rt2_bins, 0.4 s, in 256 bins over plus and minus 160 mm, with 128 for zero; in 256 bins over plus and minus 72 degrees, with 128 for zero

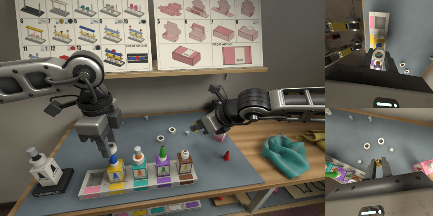R 485 -181 141, 57 36 -74, 53 -85 0, 17. L 395 97 174, 0 0 -100, 99 -17 0, 33. Base. Camera 129 -12 452, 84 -11 -53, -13 -99 0

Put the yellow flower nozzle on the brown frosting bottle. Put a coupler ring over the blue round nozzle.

0 79 150 155 128 128 175 222 128 128 128 128 128 128 196 128 128 128
